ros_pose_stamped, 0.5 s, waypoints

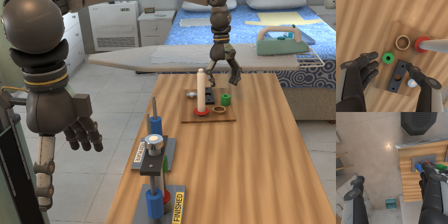R 434 -440 1161, 0 0 -100, 0 100 0, 126, tips 0 -75 145, 23 74 147, 0 74 147, -23 74 147. L 640 378 967, 7 -18 -98, -91 -42 2, 63, tips 0 41 145, 23 -39 147, 0 -40 147, -23 -40 146. Base. Camera 699 -846 1494, -20 86 -47, 98 19 -6
right_pose: {position: {x: 0.4337, y: -0.4396, z: 1.1608}, orientation: {x: 0.000, y: -1.000, z: 0.000, w: 0.001}}
right_gripper: {position: 0.1261}
right_thumb: {thumb_x: 0.0000, thumb_y: -0.0753, thumb_z: 0.1451}
right_index: {index_x: 0.0230, index_y: 0.0737, index_z: 0.1467}
right_middle: {middle_x: 0.0000, middle_y: 0.0737, middle_z: 0.1467}
right_ring: {ring_x: -0.0230, ring_y: 0.0737, ring_z: 0.1467}
left_pose: {position: {x: 0.6401, y: 0.3779, z: 0.9673}, orientation: {x: 0.839, y: -0.535, z: 0.077, w: 0.059}}
left_gripper: {position: 0.0630}
left_thumb: {thumb_x: 0.0000, thumb_y: 0.0412, thumb_z: 0.1450}
left_index: {index_x: 0.0230, index_y: -0.0394, index_z: 0.1468}
left_middle: {middle_x: 0.0000, middle_y: -0.0396, middle_z: 0.1468}
left_ring: {ring_x: -0.0230, ring_y: -0.0396, ring_z: 0.1465}
base: {forward: 0.0000, left: 0.0000, turn_left: 0.000}

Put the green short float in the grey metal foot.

right_pose: {position: {x: 0.4333, y: -0.4397, z: 1.1610}, orientation: {x: 0.000, y: -1.000, z: -0.001, w: 0.001}}
right_index: {index_x: 0.0230, index_y: 0.0736, index_z: 0.1468}
right_middle: {middle_x: 0.0000, middle_y: 0.0736, middle_z: 0.1468}
right_ring: {ring_x: -0.0230, ring_y: 0.0736, ring_z: 0.1468}
left_pose: {position: {x: 0.6493, y: 0.3770, z: 0.9335}, orientation: {x: 0.848, y: -0.529, z: 0.006, w: -0.001}}
left_gripper: {position: 0.0636}
left_thumb: {thumb_x: 0.0000, thumb_y: 0.0416, thumb_z: 0.1450}
left_index: {index_x: 0.0230, index_y: -0.0398, index_z: 0.1468}
left_middle: {middle_x: 0.0000, middle_y: -0.0399, middle_z: 0.1468}
left_ring: {ring_x: -0.0230, ring_y: -0.0395, ring_z: 0.1465}
